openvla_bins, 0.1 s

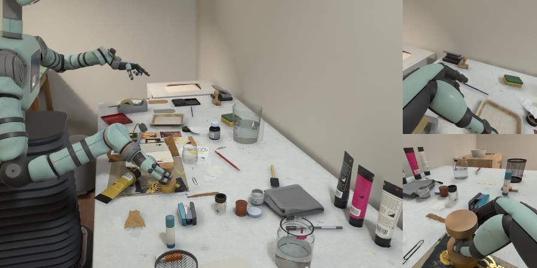R -106 128 1076, 70 55 45, 31 33 -89, 20, tips 13 18 105, 20 49 106, 5 50 106. L -289 -272 1662, 62 73 -28, -65 28 -71, 61, tips 13 11 103, 13 -89 104, 5 -36 62. Base. Camera 575, 0 -93 -37

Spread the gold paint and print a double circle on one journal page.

134 128 128 128 128 128 15 128 128 128 128 128 128 128 128 128 128 128 128 128 128 128 192 128 128 128 128 128 128 128 128 128 128 128 128
